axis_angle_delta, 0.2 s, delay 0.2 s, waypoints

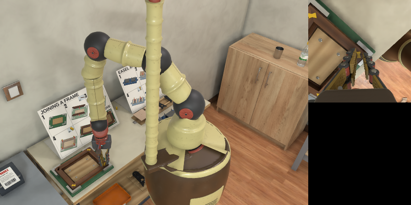R 299 313 57, 0 -1 -100, -42 -91 1, 16. Base. Camera -712 530 1299, 69 -34 -64, -42 -91 3

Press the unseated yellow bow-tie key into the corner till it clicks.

position: -0.4 -1.1 -0.3
base: 0.0 0.0 0.0
